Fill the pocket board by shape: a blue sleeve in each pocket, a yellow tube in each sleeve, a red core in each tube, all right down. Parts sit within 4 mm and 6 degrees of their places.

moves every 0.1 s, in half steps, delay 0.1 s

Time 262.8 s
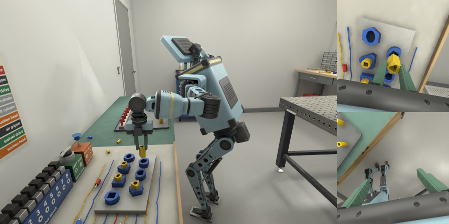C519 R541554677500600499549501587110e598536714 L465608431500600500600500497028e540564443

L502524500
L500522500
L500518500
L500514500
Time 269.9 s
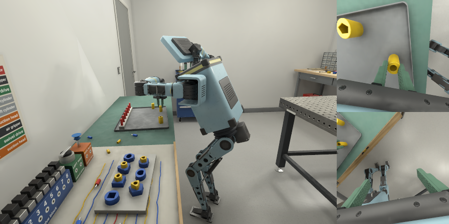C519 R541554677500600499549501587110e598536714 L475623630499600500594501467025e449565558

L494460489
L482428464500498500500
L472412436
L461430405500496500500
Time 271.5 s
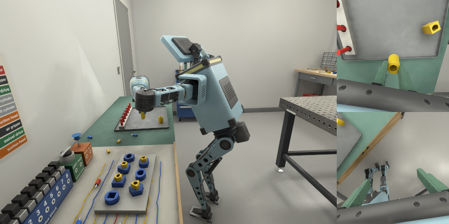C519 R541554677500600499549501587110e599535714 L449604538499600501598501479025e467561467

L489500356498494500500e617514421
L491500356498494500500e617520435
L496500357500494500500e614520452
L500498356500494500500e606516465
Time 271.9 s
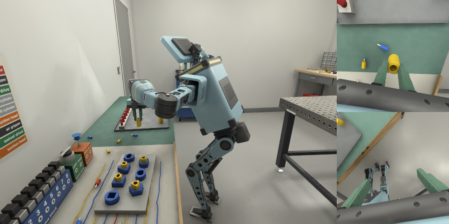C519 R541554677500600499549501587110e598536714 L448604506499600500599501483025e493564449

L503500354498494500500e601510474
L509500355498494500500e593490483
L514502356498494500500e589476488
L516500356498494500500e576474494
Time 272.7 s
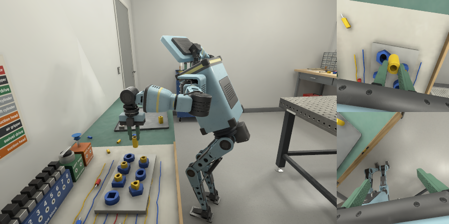C519 R541554677500600499549501587110e599535714 L455604444500600501600500492025e530561442

L533500365498496500500e516500501
L532504382498494500500e506498501
L527510405e500500500
L517518439
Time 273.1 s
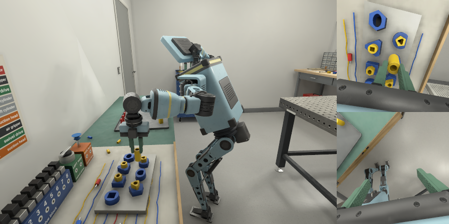C519 R541554677500600499549501587110e598536714 L462605417500600501600500495025e534561443

L506522471498498498500
L499516492
L498504498498500500500
L498500500
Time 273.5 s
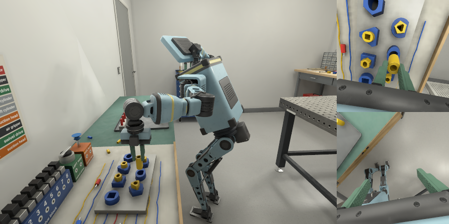C519 R541554677500600499549501587110e598536714 L464608411501600500600499496025e533561443

hold
hold
hold
L500510502
L500520502
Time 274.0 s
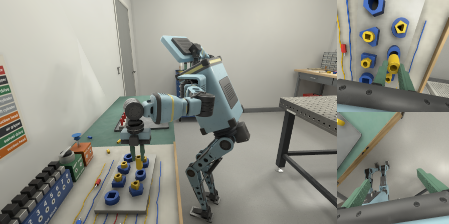C519 R541554677500600499549501587110e598536714 L464608410500600500600500496025e534561443

L500524500
L500524500
L500518500
L500514500
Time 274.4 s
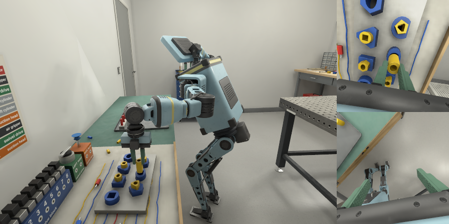C519 R541554677500600499549501587110e598536714 L464613411500600500600500496025e534562443

L500516500
L502522500502500500500e500514500
L502530500e502518502
L500532500
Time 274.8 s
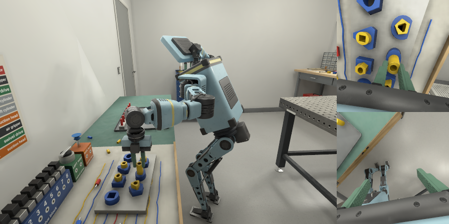C519 R541554677500600499549501587110e598536714 L464617411500600500600500496025e534564443

L500528500
L500520500
hold
hold
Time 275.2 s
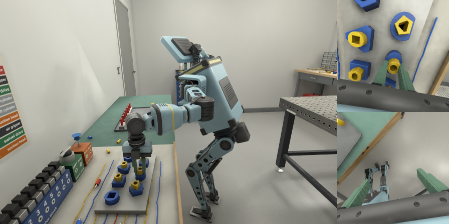C519 R541554677500600499549501587110e598536714 L464623411500600501600500496025e534566443

hold
L500504500500500500511
hold
hold
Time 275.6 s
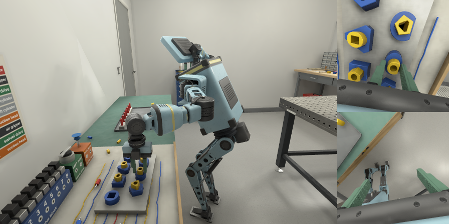C519 R541554677500600499549501587110e598536714 L464623411500600500600500496036e534566443

hold
L500490500
L500472500
L497462507
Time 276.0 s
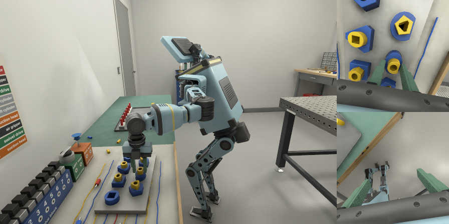C519 R541554677500600499549501587110e598536714 L464622411500600501600500496036e534566443

L497464517500500500503
L491474544e508500501
L484488577500502500500e514506502
L480498606e508504501
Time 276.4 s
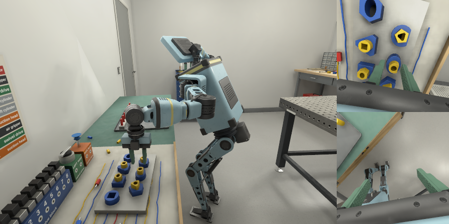C519 R541554677500600500549501587110e598536714 L463615418500600500600500496039e535564443

L478502627500504500500e500502500
L475500640e492502499
L476500643502504500500e475502498
L478500641e463502496
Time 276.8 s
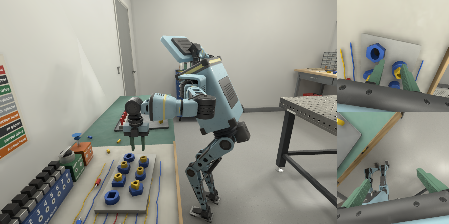C519 R541554677500600499549501587110e598536714 L458615445500600499600500493039e535564443

L478500643502504500500e451500496
L480502643e439498497
L484502644502504500500e420500505
L484498644e408498508
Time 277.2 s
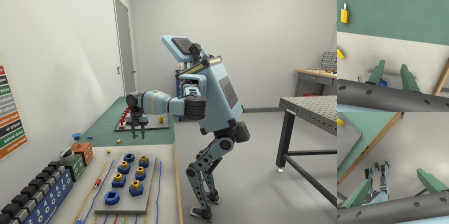C519 R541554677500600499549501587110e599535714 L453615475500600499600500491039e525564442

L486500644502504500500e393498517
L488502644e383498527
L490500643502504500500
L492500643
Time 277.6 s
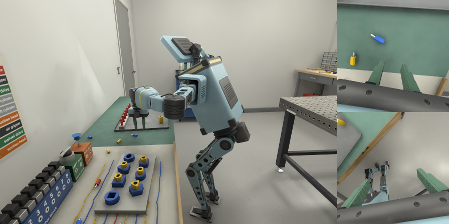C519 R541554677500600500549501587110e598536714 L450615506500600499599500488039e502564446

L494500643502504500500
L496500642
L498500642500502500500
L498500642500504500500e387498617
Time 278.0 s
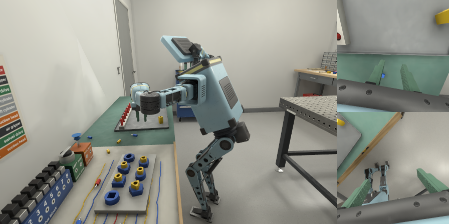C519 R541554677500600500549501587110e598536714 L449615537500600499599500486039e474563461

L500500642e403494627
L502500641502504500500e418496634
L504500643502504500500e433498638
L506500643e448498644
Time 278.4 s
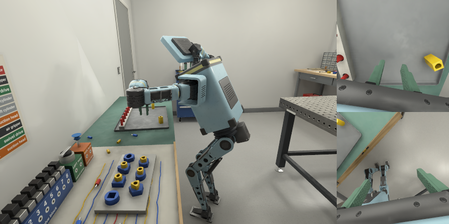C519 R541554677500600500549501587110e598536714 L449615568500600499599500483039e452562488

L508498642500504500500e462498646
L510502642e478500641
L510502642502504502500e492500641
L512500642502504502500e505498637
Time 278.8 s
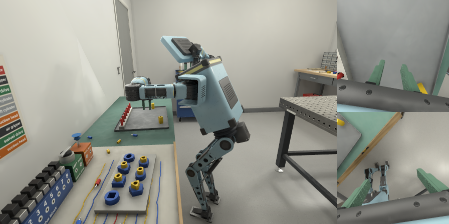C519 R541554677500600500549501587110e598536714 L451615599500600499598500481039e443562520

L514502640e518500639
L514498642502504502500
L514502640
L514500627502504502500
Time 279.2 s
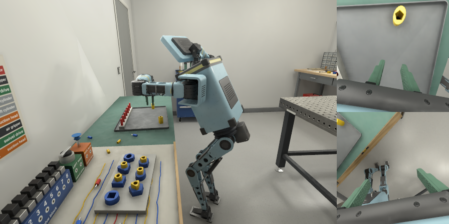C519 R541554677500600500549500587110e599535714 L454615630500600499598500479039e446562550

L513500609
L508502578
L503504544500502502500
L499504516
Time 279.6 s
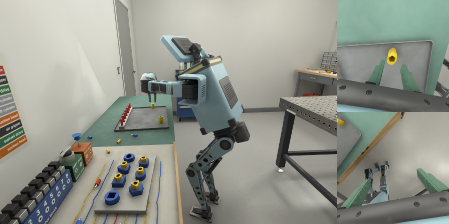C519 R541554677500600499549501587110e599535714 L457616651500600499597500477039e457562573

L497502505
L498502500502500500500
hold
hold
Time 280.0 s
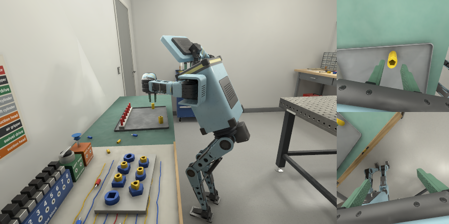C519 R541554677500600499549501587110e599535714 L457616652499600499597500477039e459562576

Re496508501 L498510500
L498520498
L498526498
L498522500
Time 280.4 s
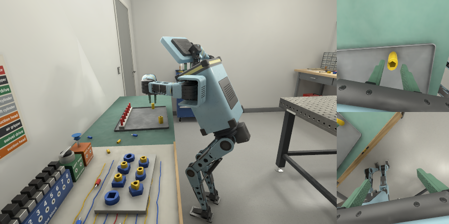C519 R541554677500600499549501587110e598537714 L457619652499600499597500477039e458565575

L500522500
L500514500
hold
hold
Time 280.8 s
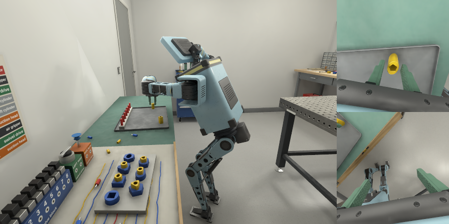C519 R541554677500600499549501587110e598536714 L457623652499600499597500477039e458566575

L500500500500500500476
hold
hold
hold
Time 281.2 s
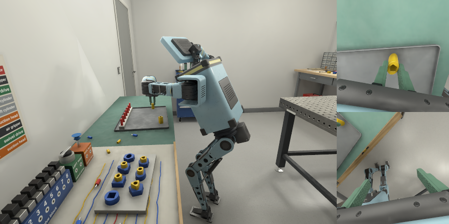C519 R541554677500600499549501587110e598536714 L456623652499600499597500477023e458567575

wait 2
L499482496
L500460488
L496434462500498500500
L495420430500496500500
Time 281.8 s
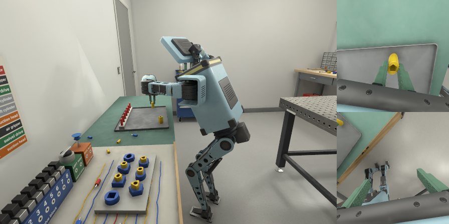C519 R541554677500600499549501587110e598536714 L457619651499600499597501477023e457564574

L494440396500494498500
L492474370500494498500
L492492358500494498500
L491498354498494498500
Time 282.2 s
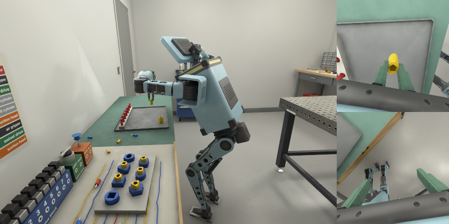C519 R541554677500600499549501587110e598536714 L455607630499600500598501480023e447559554

L493500353498494498500
L493500353498494498500
L491502354498494498500
L491502352498494498500e521500349
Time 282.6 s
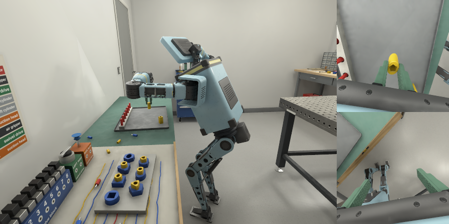C519 R541554677500600499549501587110e598536714 L454606599499600500599501484023e442560523

L491500354498494498500
L493500353500492498500
L493500353500492498500
L491500354498494500500
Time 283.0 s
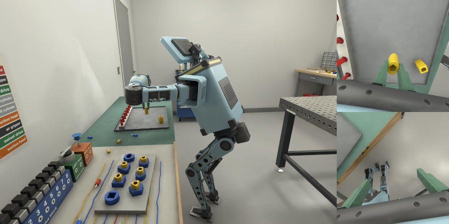C519 R541554677500600499549501587110e598536714 L452607568500600500599500489023e450561491

L491500354498494500500
L491500354498494500500
L491500352498494498500
L489500354500494500500
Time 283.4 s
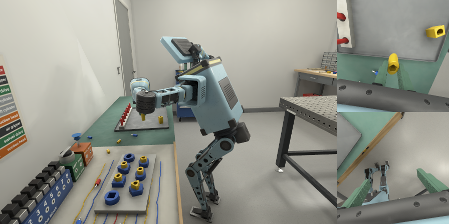C519 R541554677500600499549501587110e598536714 L450607536499600500600501494023e471563463

L489500356500494500500e625506430
L491500356498494500500e616510449
L491500356498494500500e608510463
L489500356498494500500e597508473
